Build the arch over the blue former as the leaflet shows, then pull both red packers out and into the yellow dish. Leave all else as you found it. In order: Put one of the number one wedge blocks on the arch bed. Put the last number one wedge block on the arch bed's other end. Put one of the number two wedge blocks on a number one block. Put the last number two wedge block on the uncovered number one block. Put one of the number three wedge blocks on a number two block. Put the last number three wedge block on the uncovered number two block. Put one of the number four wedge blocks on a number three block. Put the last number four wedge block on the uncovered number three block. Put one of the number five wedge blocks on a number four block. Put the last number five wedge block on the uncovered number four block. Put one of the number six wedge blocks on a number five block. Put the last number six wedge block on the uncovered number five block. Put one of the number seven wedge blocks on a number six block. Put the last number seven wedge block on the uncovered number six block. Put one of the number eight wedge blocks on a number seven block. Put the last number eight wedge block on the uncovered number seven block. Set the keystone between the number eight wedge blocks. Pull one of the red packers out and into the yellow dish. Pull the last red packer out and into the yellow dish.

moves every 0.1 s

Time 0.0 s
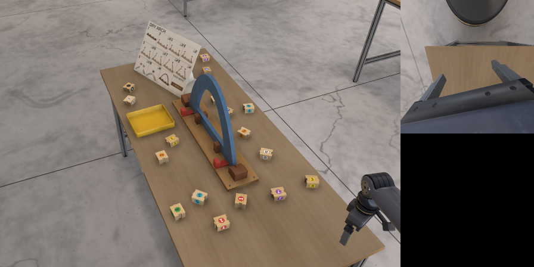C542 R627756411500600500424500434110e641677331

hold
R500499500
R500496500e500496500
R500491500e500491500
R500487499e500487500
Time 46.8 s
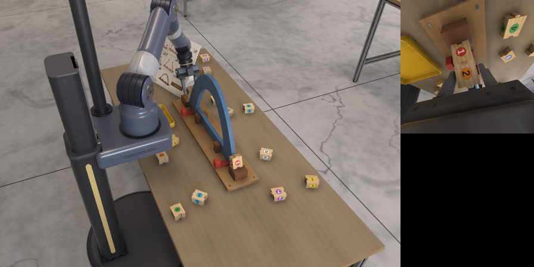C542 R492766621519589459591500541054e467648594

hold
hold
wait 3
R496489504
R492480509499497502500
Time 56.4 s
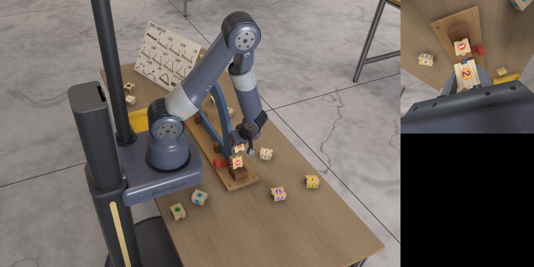C542 R541755511483590539409500459043e532620484

R499519509
R499508505
R499501501
hold
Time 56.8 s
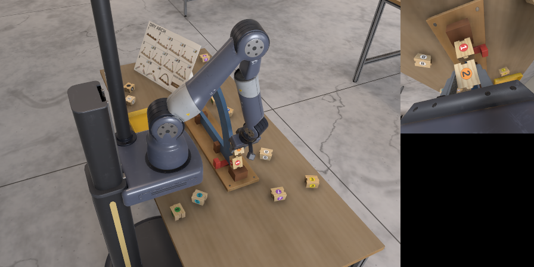C542 R541760513481589541409500459043e538625486

hold
hold
R496506502501501500500
R494512504
R495512504
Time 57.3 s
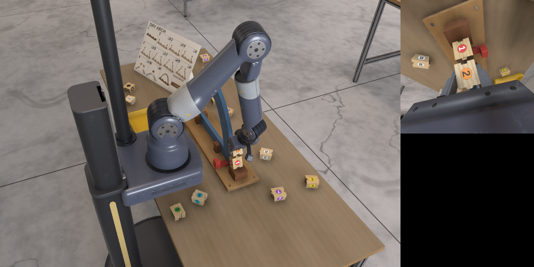C542 R539763514482589542408500460043e540628487

R497509503
R498506501
R499505500
R500503500
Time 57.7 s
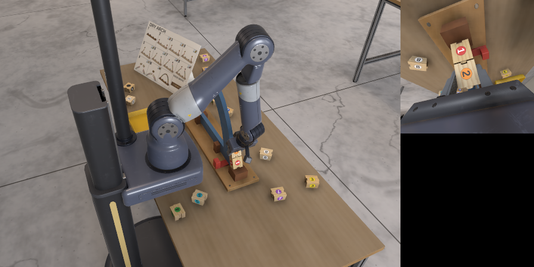C542 R539766515482589542408500460043e542631488

R500502500
hold
hold
R500500500
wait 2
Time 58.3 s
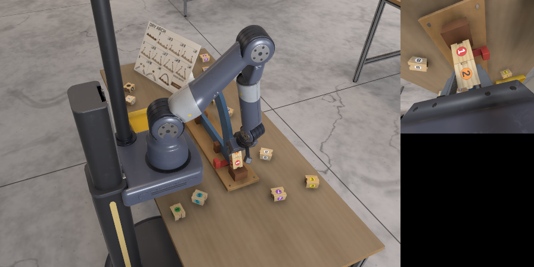C542 R539767515482589542409500460043e542631488

hold
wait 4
R500500500500500500523
hold
hold
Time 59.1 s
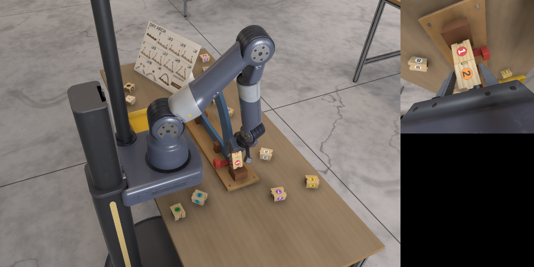C542 R539767515482589542409500460062e542631488

R499499499
hold
hold
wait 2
R502489494
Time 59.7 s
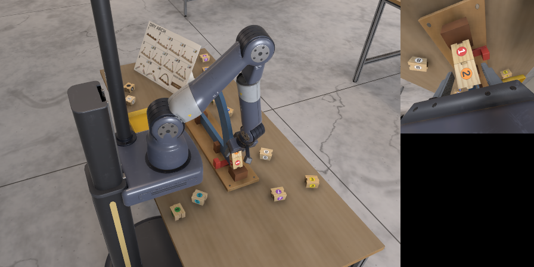C542 R539766515482589542409500460066e542631488

R503478487501499499500
R500466481501495495500
R494460479500489491500
R478459485498481485500
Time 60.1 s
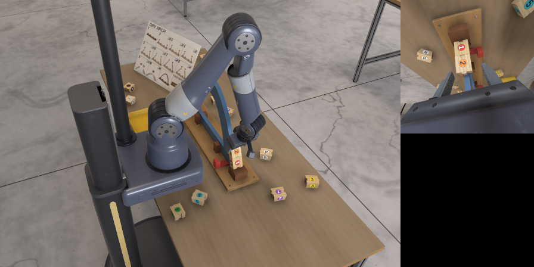C542 R538751507486590540414509449066e531619481

R464464496496475481500
R458473510493473481500
R461481521492475483500
R467486528493479486500
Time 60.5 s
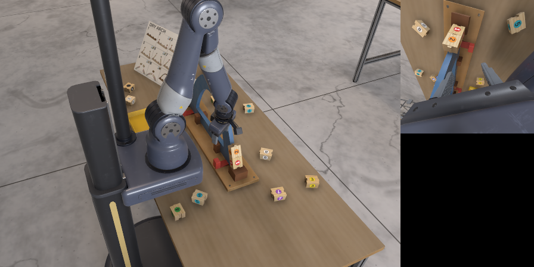C542 R521741513499596527444522420066e503604486

R472489530494482489500
R474491532495483491500
R476492533496484491500
R475493537496484491500
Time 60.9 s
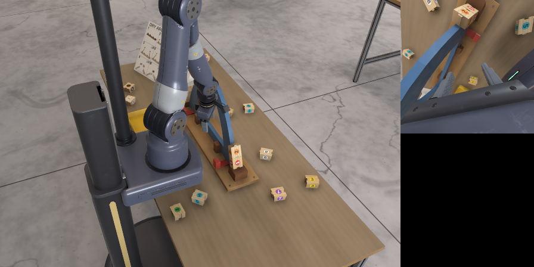C542 R510737527507598520469521407066e489601490

R473494541497483491500
R470497546498480490500
R467501548499478488500
R466507546500477487500
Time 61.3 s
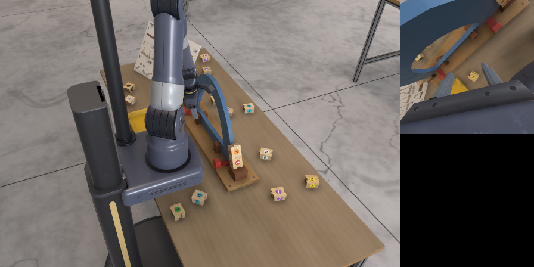C542 R498736544516597520498520402066e481602499

R466513541501478488500
R469519531501480489500
R473525521501482489500
R473533514500482488500
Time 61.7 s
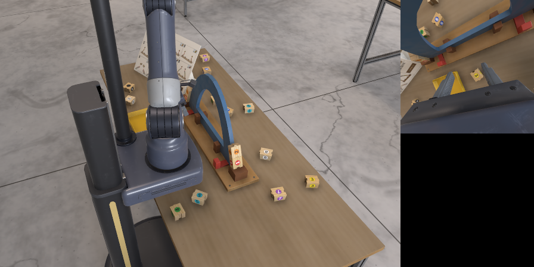C542 R485744558527593527532518407066e472609517

R472540509499482488500
R473547503498483488500
R477552498498485489500
R483549496498488492500
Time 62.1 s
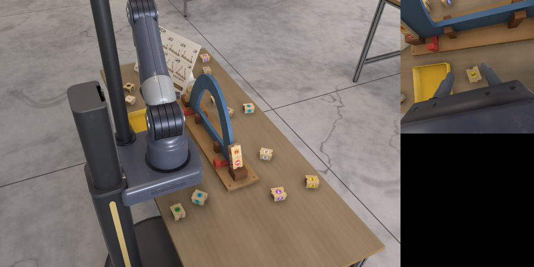C542 R472766560536588532558506419066e454628538

R489542495497492494500
R495534495498495496500
R498526497499497498500
R500515499
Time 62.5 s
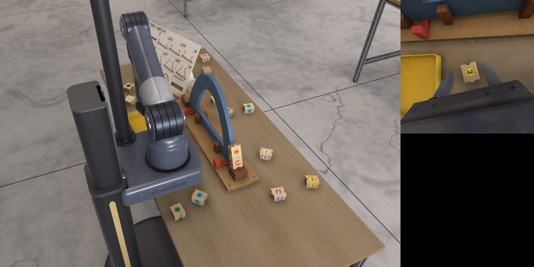C542 R470780559539586532564500423066e445645548

hold
hold
R500499499
R500501499
R502510499
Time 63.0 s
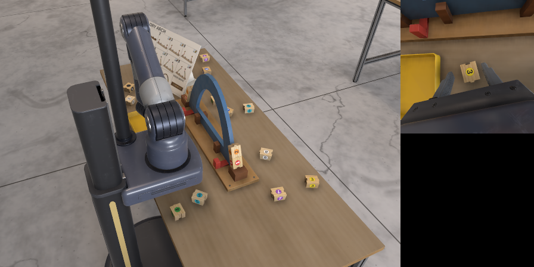C542 R470781559539587532564500423066e445646548

R503520499
R503523500
R502521499
R501517499
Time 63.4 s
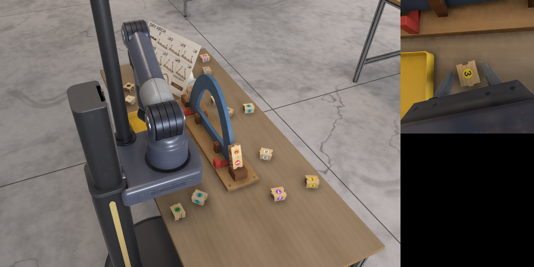C542 R471790559539586532564500423066e444656553

R500512499
R500506500
hold
hold
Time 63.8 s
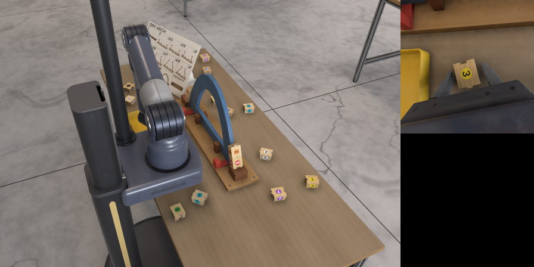C542 R471793559539586532564500423066e444660554

hold
R500499499500500500460
R500500499500500500460
R500500499500500500460
R501500499500500500460
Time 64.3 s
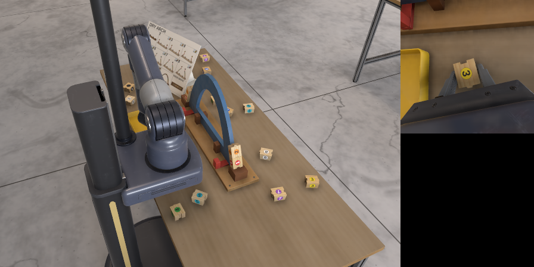C542 R471793559539587532564500423048e443660554

R501499499500500500460
R501499499500500500490
R500493500500500500490
R501481501500500500490
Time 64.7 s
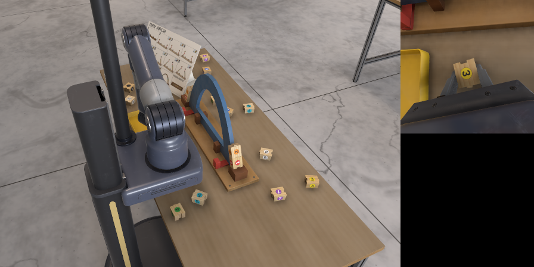C542 R471792559539586532564500423043e444659554

R503468503501501501500
R505457507502503503500
R509450509503507506500
R514444509504512509500
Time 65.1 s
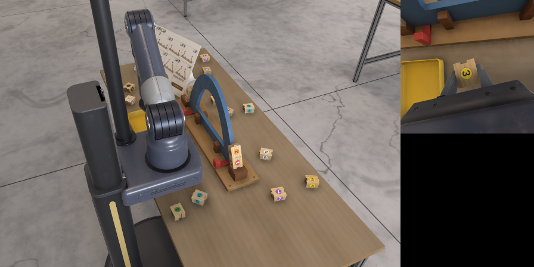C542 R473775562536587532559505420043e451640546

R518443505504515510500
R521444499504518512500
R523451493502519512500
R523459487501519511500
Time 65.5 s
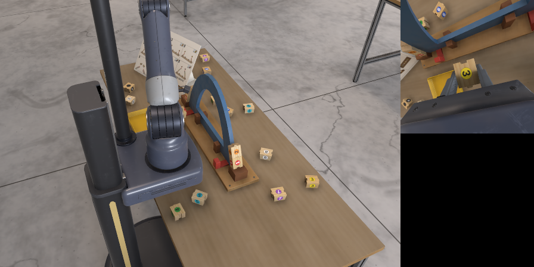C542 R482752562529591529535518408043e468616527

R523465481500519510500
R526469474499520509500
R529472467500522511500
R532474460501524512500
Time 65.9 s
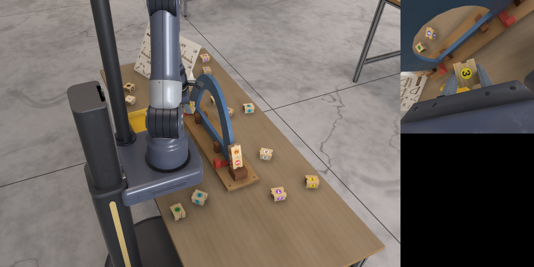C542 R491739553523595522508521403043e477604506

R534478459503524513500
R533483460504522513500
R531489463505521513500
R528493467506519512500
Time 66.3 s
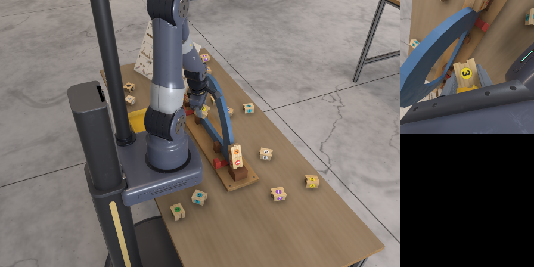C542 R506730534509597523466525409043e481600485

R527498471507517512500
R526501474507516513500
R527505477508516514500
R530509479509517516500
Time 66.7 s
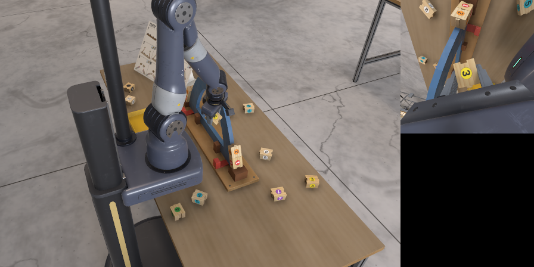C542 R517730523498594534440526424043e487600482

R534516481508519518500
R536522484507520520500
R534527489506519520500
R528529495503516517500
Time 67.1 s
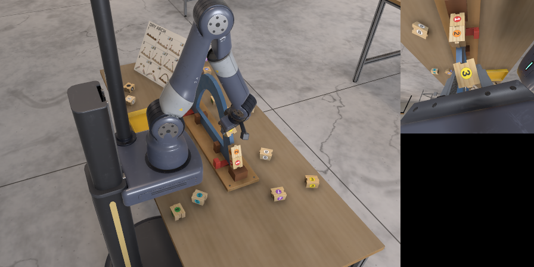C542 R532739517483586548416513447043e515609482

R518527501501512513500
R509523505500508509500
R503517506500505505500
hold
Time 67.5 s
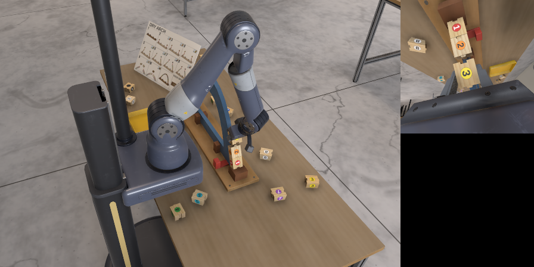C542 R537749518477583551409500459043e530619484

hold
hold
hold
R498504502499500499500
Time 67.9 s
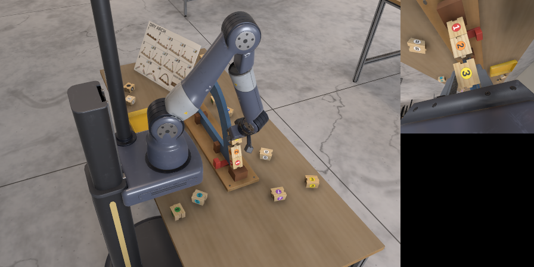C542 R537749518477583551409500460043e531619484

R497508504
R497509504
R498508503
R499506501
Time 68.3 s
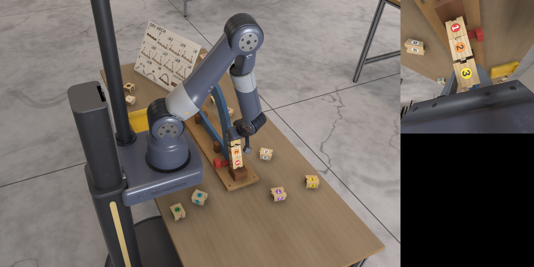C542 R536753520478584550408500460043e533621486

R500504500
R500503499
R499502499
R499501499
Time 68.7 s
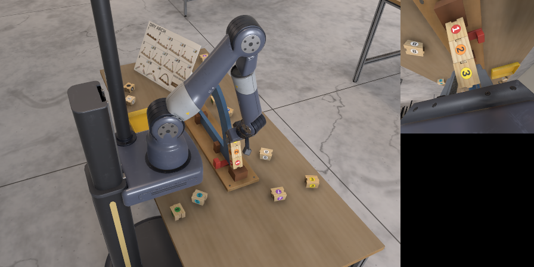C542 R537754520478584551408500460043e535623487

hold
hold
R500500500499500500523
hold
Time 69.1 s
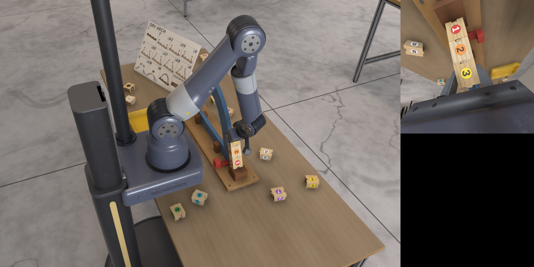C542 R537754520478584550409500460048e535623487

hold
hold
R499500499
hold
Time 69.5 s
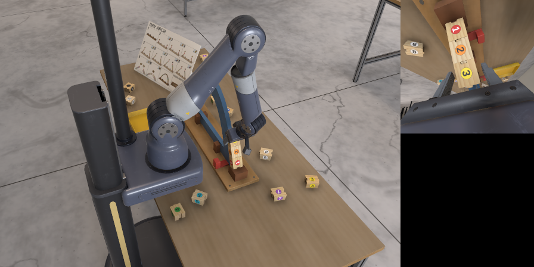C542 R536755520478584550409500460066e535623487

hold
hold
R503490493
R509482486499502501500
R521486480495510505500
